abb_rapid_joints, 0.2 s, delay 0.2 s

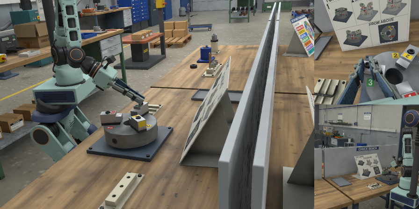R joints 44 21 -16 130 94 49 40, 441 -295 150, 79 4 -61, 5 -100 -1, 15. Torso joints 327. Base. Camera 702 -1385 540, -16 92 -35, 99 14 -7
MoveAbsJ [44.3,21.0,-15.6,129.7,93.6,49.2,40.2], vmax, fine, tool0;
g_MoveTo 15.0;
Set_torso [327.0];
Set_base [0.0,0.0,0.0];

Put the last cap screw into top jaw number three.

MoveAbsJ [44.3,21.3,-15.6,129.7,93.9,49.1,39.8], vmax, fine, tool0;
g_MoveTo 0.0;
Set_base [0.0,-0.2,0.0];
